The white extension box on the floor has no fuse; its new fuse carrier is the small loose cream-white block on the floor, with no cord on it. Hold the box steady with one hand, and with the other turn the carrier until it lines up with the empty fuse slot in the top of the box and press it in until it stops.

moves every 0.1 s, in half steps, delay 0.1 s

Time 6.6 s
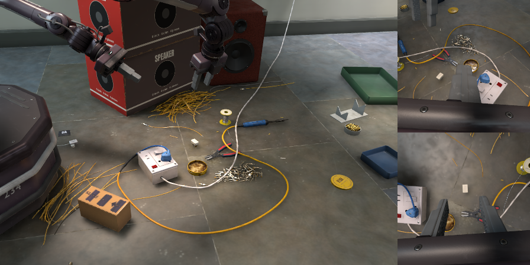C534 R505636521478594526577500564043e456542469 L457627510584549475466512407000e329569547

R496528498e500534500 L498528499e500532500
R496536498e497542503 L500538500e501540498
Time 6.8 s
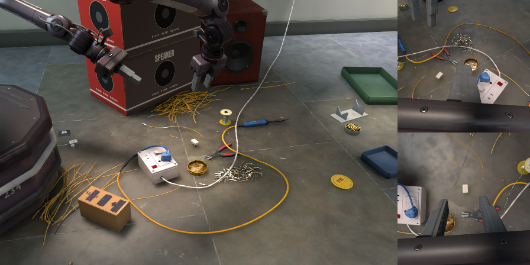C534 R505638521478594526577500564043e457545469 L456629510584549475466512407000e329571547

R497544497e495550507 L500548500e502546494
R496550498e492552508 L498552499e502548494
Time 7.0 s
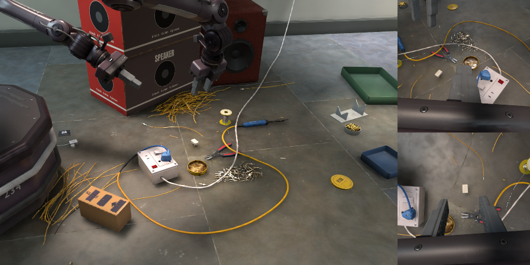C534 R505642521478594526577500564043e456549469 L457634510584549475466512407000e329575547

R496544498e496548505 L498544499e502544496
R496538498e497544503 L500538500e501542498
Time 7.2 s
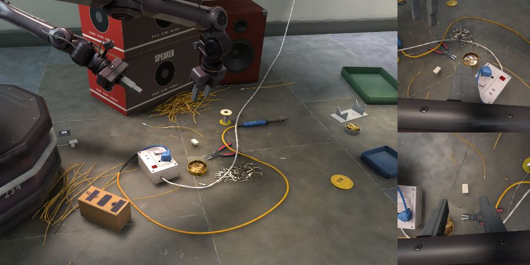C534 R505648521478594526577500564043e456555470 L456640510584549475466512407000e329581547

R498536499e499542502 L500538500e501540498
R496538498e497544501 L498540499e501540498
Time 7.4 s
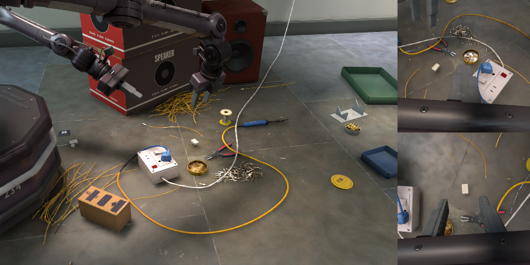C534 R505653521478594526577500564043e456559470 L457644510584548475466512407000e329585547

R496536498e499542502 L497536501e500540500
R496536498e499542502 L499536502e501540498
